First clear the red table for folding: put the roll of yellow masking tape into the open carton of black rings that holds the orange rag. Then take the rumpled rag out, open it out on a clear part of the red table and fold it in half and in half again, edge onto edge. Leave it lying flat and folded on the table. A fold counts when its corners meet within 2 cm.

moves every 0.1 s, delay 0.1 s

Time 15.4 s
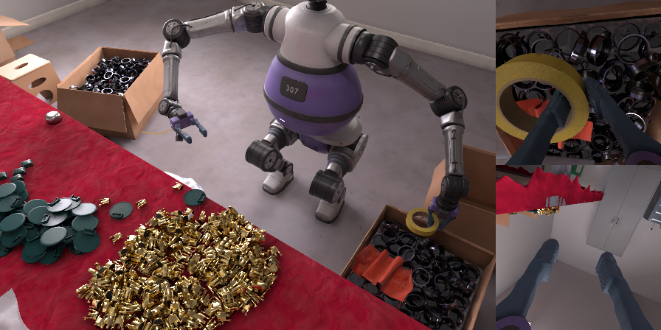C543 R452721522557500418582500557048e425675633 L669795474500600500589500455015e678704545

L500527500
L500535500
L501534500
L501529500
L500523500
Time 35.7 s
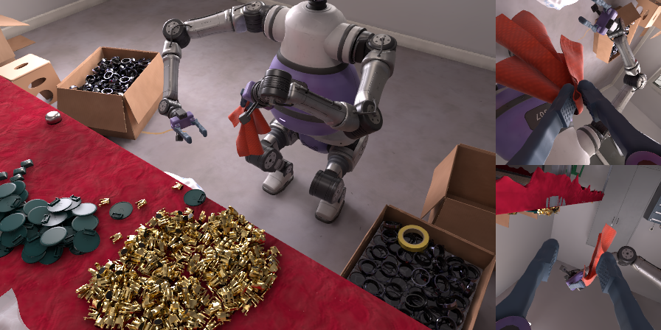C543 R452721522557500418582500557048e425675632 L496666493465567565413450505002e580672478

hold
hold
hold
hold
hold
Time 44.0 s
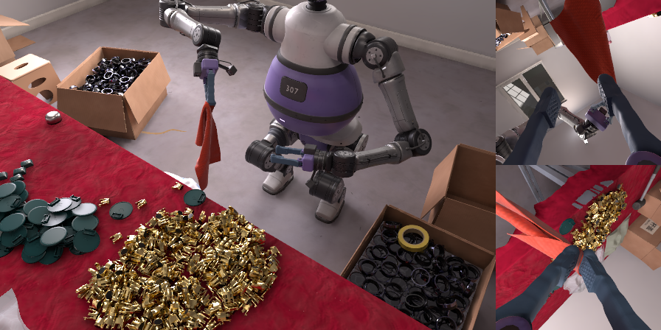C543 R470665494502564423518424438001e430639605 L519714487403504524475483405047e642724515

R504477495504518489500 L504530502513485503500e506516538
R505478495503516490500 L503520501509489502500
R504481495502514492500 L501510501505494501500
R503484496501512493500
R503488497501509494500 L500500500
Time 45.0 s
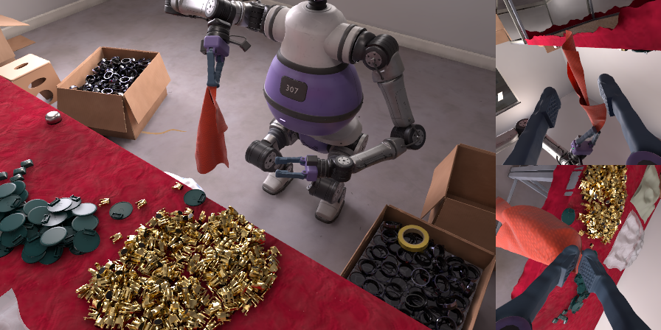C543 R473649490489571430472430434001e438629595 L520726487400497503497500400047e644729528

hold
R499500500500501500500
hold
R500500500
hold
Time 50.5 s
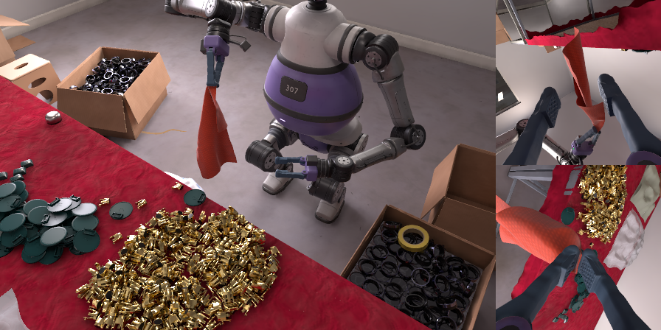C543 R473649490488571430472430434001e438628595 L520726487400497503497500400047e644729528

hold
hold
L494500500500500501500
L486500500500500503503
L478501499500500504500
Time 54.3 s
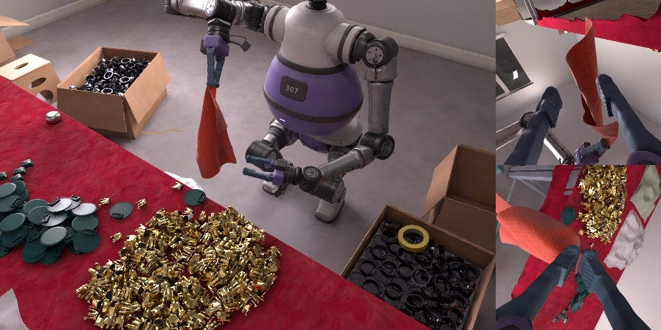C543 R473649490488571430472430434001e438628595 L492725491404486522477500403044e614734522

L482498507500504499500
L483498506500501499494
L484497505500500500500
L487498503
L493499501
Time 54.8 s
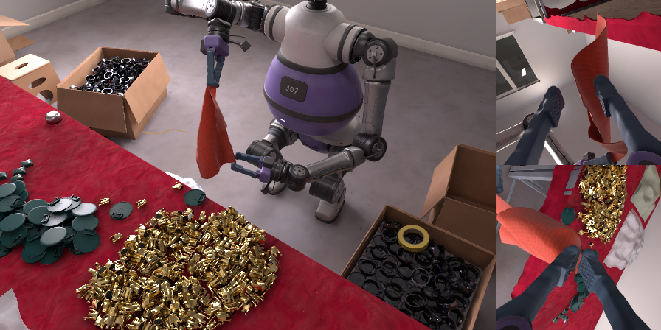C543 R473649490488571430472430434001e438628595 L483724494404486526474500403038e606734520

L498500501
hold
L500500500500500500480
hold
hold
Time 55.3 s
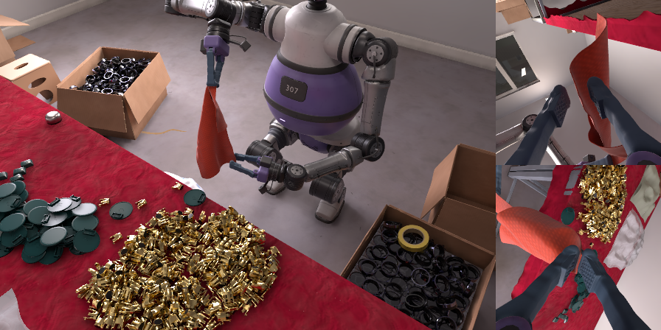C543 R473649490488571430472430434001e438628595 L483724494404486526474500403018e605734520

hold
L500500500500500500482
hold
hold
hold
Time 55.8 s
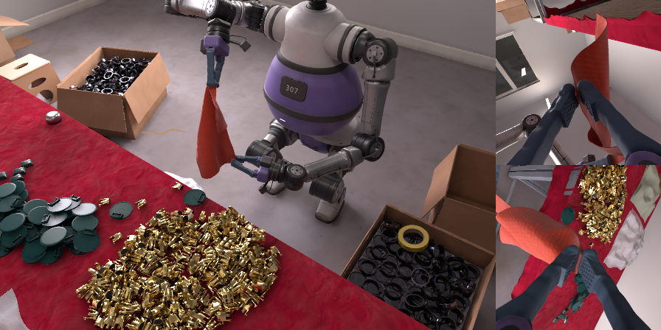C543 R473649490488571430472430434001e438628595 L483724494404486526474500403002e605734520

hold
hold
L500499500
hold
hold
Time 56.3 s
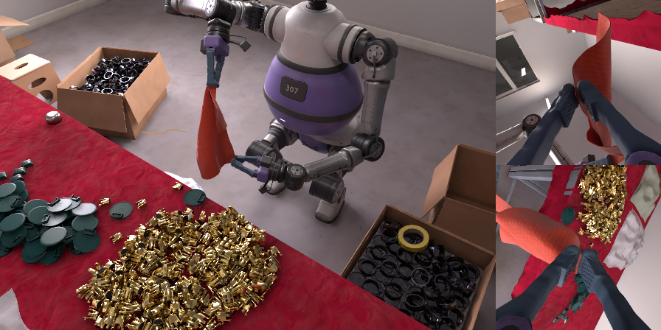C543 R473649490488571430472430434001e438628595 L483723494404486526474500403002e606733520

hold
hold
hold
hold
hold
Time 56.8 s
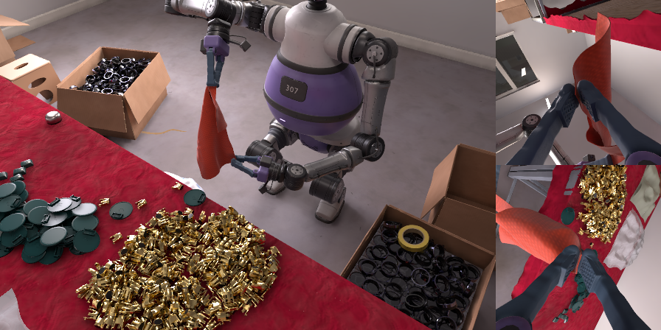C543 R473649490488571430472430434001e438628595 L483723494404486526474500403002e606733520

hold
hold
hold
hold
hold
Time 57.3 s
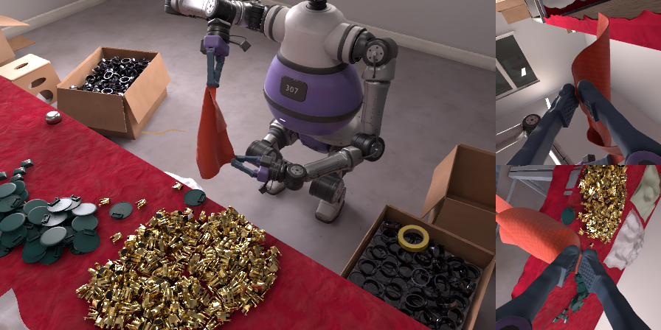C543 R473649490488571430472430434001e438628595 L483723494404486526474500403002e606733520

hold
hold
hold
hold
hold
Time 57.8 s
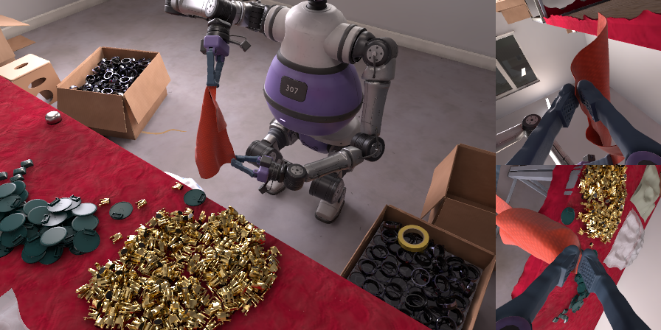C543 R473649490488571430472430434001e438628595 L483723494404486526474500403002e605733520

hold
hold
hold
hold
hold
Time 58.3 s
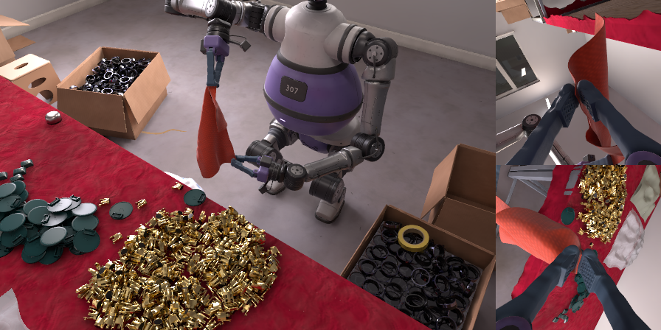C543 R473649490488571430472430434001e438628595 L483723494404486526474500403002e605733520

hold
hold
hold
hold
hold
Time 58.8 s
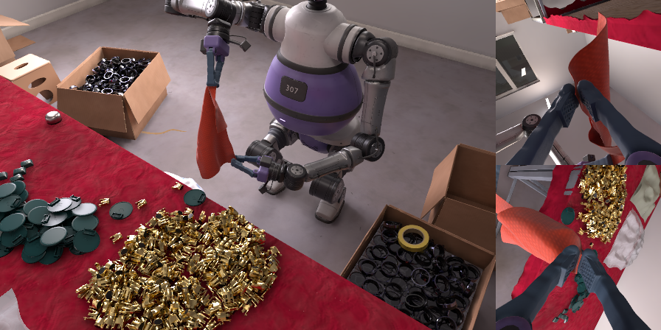C543 R473649490488571430472430434001e438628595 L483723494404486526474500403002e605733520

hold
hold
hold
hold
hold
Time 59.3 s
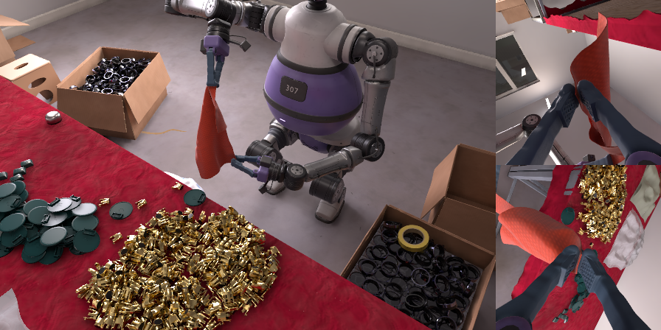C543 R473649490488571430472430434001e438628595 L483723494404486526474500403002e606733520

hold
hold
hold
hold
hold
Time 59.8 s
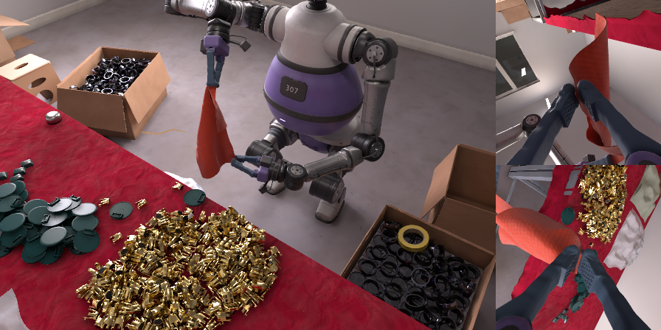C543 R473649490488571430472430434001e438628595 L483723494404486526474500403002e605733520

hold
hold
hold
hold
hold
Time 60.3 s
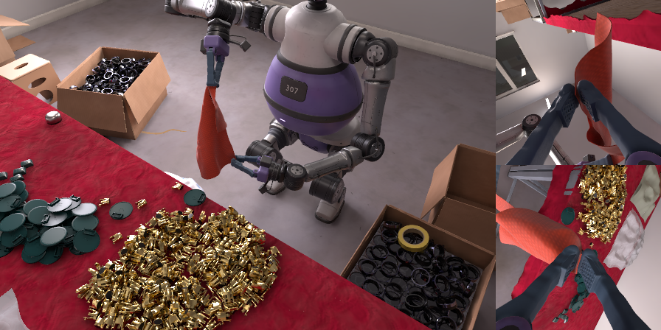C543 R473649490488571430472430434001e438628595 L483723494404486526474500403002e605733520

hold
hold
hold
hold
hold
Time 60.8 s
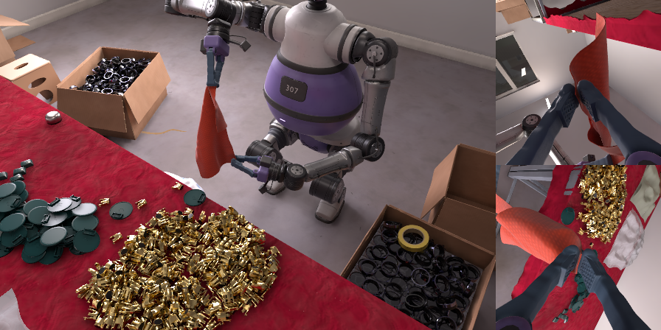C543 R473649490488571430472430434001e438628595 L483723494404486526474500403002e605733520

hold
hold
hold
R495501502501496505500 L501498498497499499500
R490502504501492510500 L501496495494498499500
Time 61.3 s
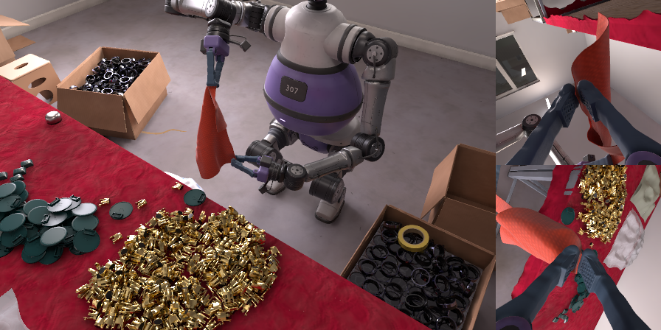C543 R472649491488571430476430433001e438628596 L483723494404487525475499403002e606733519

R486502506501490513500 L500495494492497498500
R485502506502489515500 L500495494491496498500
R483503506502487517500 L501495493490496498500
R481503507503486519500 L501494493489496498500
R479504508503485520500 L500494492488495498500
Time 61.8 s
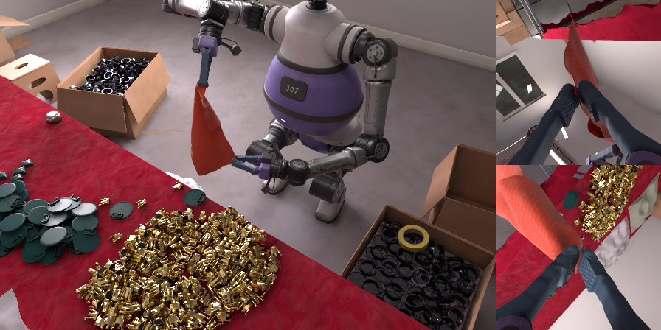C543 R463651494483569429513430429001e435629602 L483720490402495520481482404002e609731515

R478504509503484522500 L500492492488495497500e508492485
R475504509503483523500 L499491491487494497500e508489481
R475503509503482524500 L498489491486494497500e507488482
R474505510503481526500 L497488492485494497500
R473505511503480527500 L497486491484494496500
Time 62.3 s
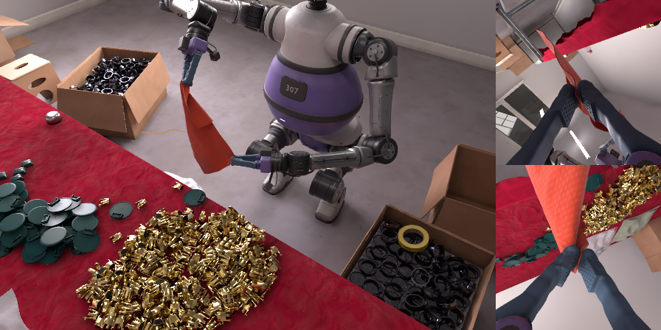C543 R450653499477563426563452439001e430632612 L482715486401504509490458410002e613726506

R472505511504479527500 L496484491484494496500
R472505511504480528500 L495482492484494497500
R472505511504483529500e496502523 L493481492484493497500
R471504511504486530500 L492479492484493497500
R471504511503489530500 L491477492483493497500
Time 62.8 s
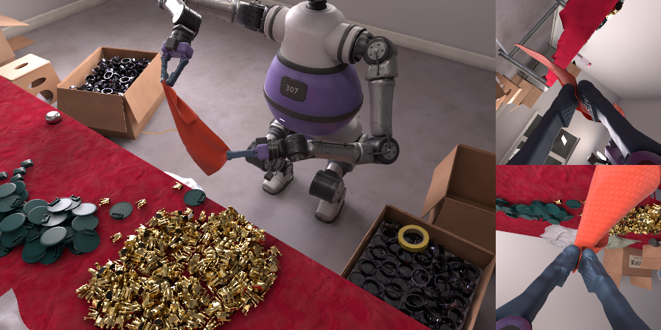C543 R432656506470553421594506468001e427634625 L479703481401512493496431428002e609723502

R471505511503490530500 L490476493483493496500
R471505511503490530500 L489476494484493496500
R472505511503491530500 L488475495484493497500
R472505511503491529500 L487474495484493497500
R473504510503491528500 L486474496484493496500
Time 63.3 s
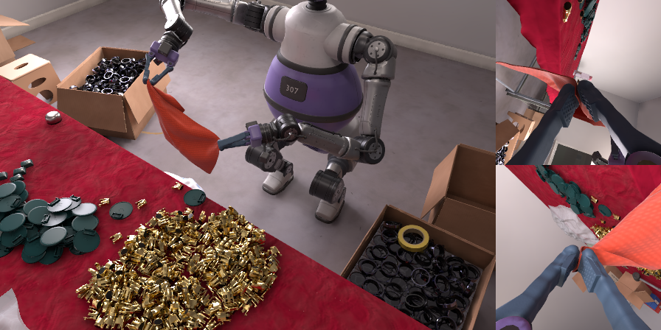C543 R418659511459539417583554485001e425639636 L473691478404514478499413450002e596722503

R474504510503491527500 L485474498485494496500
R474505510503492527500 L484474498486494497500
R475505509502492525500 L484474499486494497500
R477504509502493522500 L485474500487495497500
R479503509501496513500 L485476500488495498500
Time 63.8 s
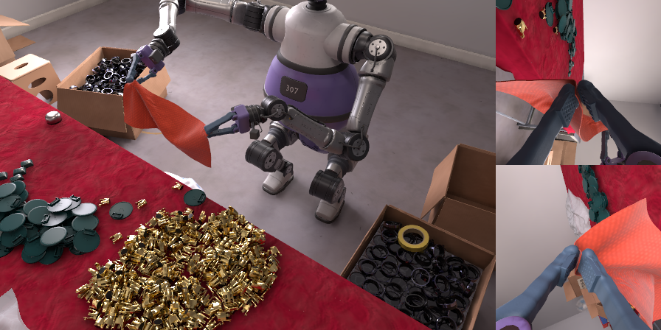C543 R404661516458522412548588499001e425645645 L464676477408512463497403475002e581715501

R480503508500498504500 L485478500488495498500
R482503507 L486479500489496498500
R484502506 L488480501491497498500
R486502505 L490483500492497498500
R488502504 L492487499494497499500
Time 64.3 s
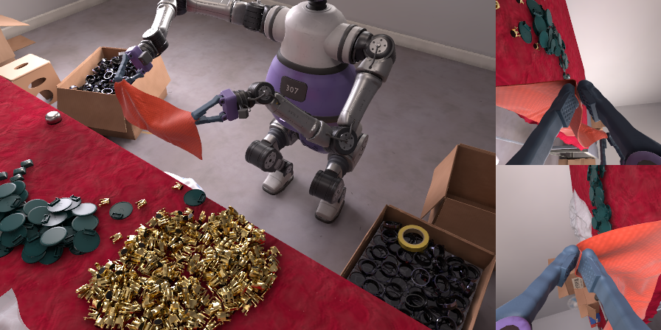C543 R394662520459520411545589500001e426646649 L457665477411508455494400494002e571708500

R494501502 L496493500497499500500
L499497500499500500500
hold
hold
hold
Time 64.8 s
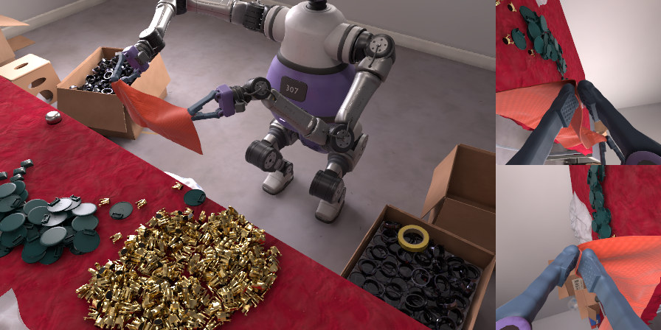C543 R392663520459521411545589500001e426646649 L456663477412507453494400496002e570706500

hold
R500500500
Le499502503
hold
hold
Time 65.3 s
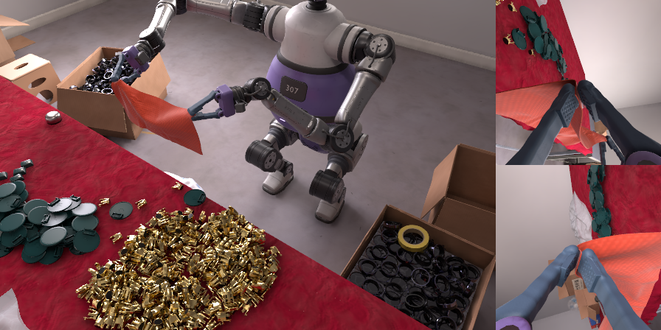C543 R393663520459520411545589500001e426646649 L456663477412507453494400496002e569707501

hold
hold
hold
hold
hold
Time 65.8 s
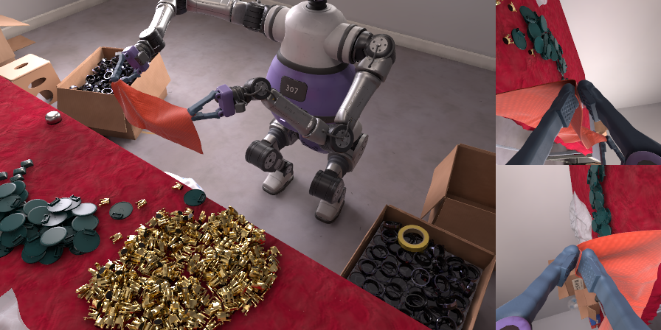C543 R393663520459521411545589500001e426646649 L456663477412507453494400496002e569707501

hold
hold
hold
hold
hold
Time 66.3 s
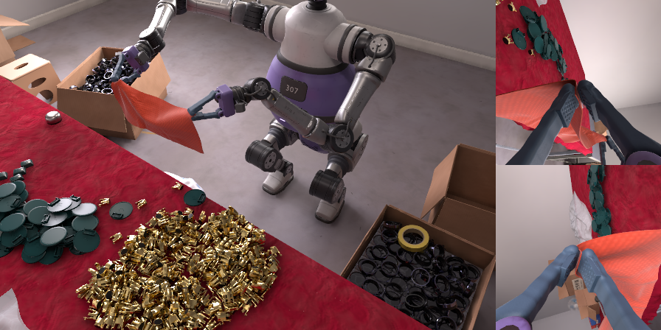C543 R393663520459521411545589500001e426646649 L456663477412507453494400496002e569707501

hold
hold
hold
hold
hold
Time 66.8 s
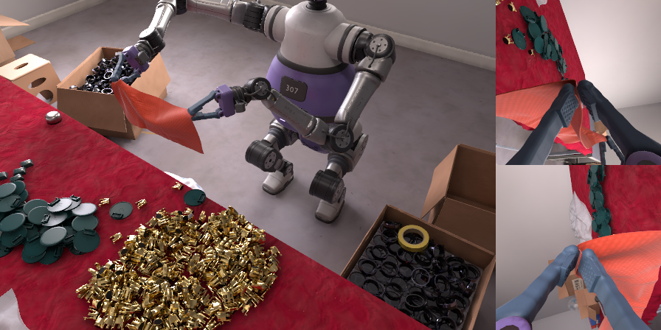C543 R393663520459521411545589500001e426646649 L456663477412507453494400496002e569707501

hold
hold
hold
hold
hold
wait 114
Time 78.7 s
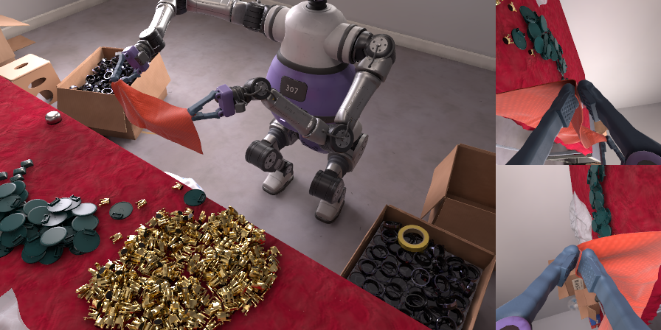C543 R393663520459521411545589500001e426646649 L456663477412507453494400496002e569707501

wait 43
R491503497 L493503497
R480505493 L485505493
R468508485 L475506485
R461507477 L469505478
R459505471 L467505473
